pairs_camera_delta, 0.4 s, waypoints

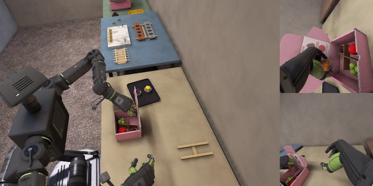R 10 256 749, 3 -26 96, 93 -34 -12, 24, tips 15 20 124, 15 74 125, 6 44 74, -10 40 66, -21 39 59. L -49 107 1077, 46 43 78, -69 -38 61, 27, tips 15 -17 124, 16 -75 125, 6 -44 67, -10 -42 59, -21 -40 54. Base. Camera 923, -8 -71 -69

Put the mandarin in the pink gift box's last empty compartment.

R: position x=+0 y=+0 z=+0 grip=+1 thumb thumb_x=-1 thumb_y=+0 thumb_z=+0 index index_x=+0 index_y=+0 index_z=+0 middle middle_x=+0 middle_y=+0 middle_z=+0 ring ring_x=+0 ring_y=+0 ring_z=+0 little little_x=+0 little_y=+0 little_z=+0 | L: position x=+2 y=+15 z=+18 rotation rx=+0.3 ry=+1.2 rz=+0.3 grip=-15 thumb thumb_x=+0 thumb_y=-6 thumb_z=-1 index index_x=+0 index_y=+5 index_z=-1 middle middle_x=+0 middle_y=+0 middle_z=+0 ring ring_x=+0 ring_y=+0 ring_z=+0 little little_x=+0 little_y=+0 little_z=+0 | base forward=+0 left=+0 turn_left=+0.0
